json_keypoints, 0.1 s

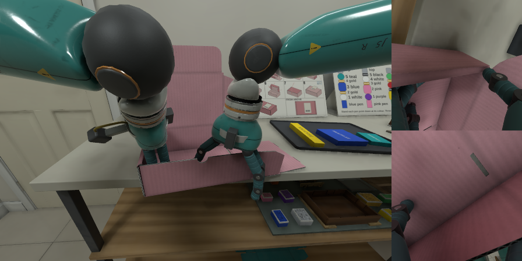R 439 -66 828, 6 9 -99, -46 -88 -10, 124, tips 0 -72 145, 12 70 146, -12 69 147. L 485 101 881, 62 20 -76, 66 38 65, 82, tips 0 46 146, 12 -55 146, -12 -50 147. Base. Head 0 25. Camera 199 -1 1052, 91 0 -42, 0 -100 0
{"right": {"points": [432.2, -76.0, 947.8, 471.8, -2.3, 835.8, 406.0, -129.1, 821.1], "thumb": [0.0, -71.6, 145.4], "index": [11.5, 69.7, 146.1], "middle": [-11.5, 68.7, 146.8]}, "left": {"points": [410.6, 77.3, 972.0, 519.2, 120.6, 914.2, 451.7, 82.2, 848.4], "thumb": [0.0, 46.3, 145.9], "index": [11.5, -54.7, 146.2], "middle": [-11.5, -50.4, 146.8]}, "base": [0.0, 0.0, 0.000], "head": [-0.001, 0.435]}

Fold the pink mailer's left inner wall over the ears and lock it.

{"right": {"points": [436.0, -77.7, 934.5, 468.9, -19.0, 816.1, 407.3, -132.2, 813.0], "thumb": [0.0, -42.1, 150.8], "index": [11.5, 69.5, 147.0], "middle": [-11.5, 68.6, 146.9]}, "left": {"points": [410.5, 84.0, 967.4, 518.0, 127.2, 908.3, 449.5, 92.5, 843.6], "thumb": [0.0, 50.7, 145.9], "index": [11.5, -45.5, 147.2], "middle": [-11.5, -50.7, 146.8]}}
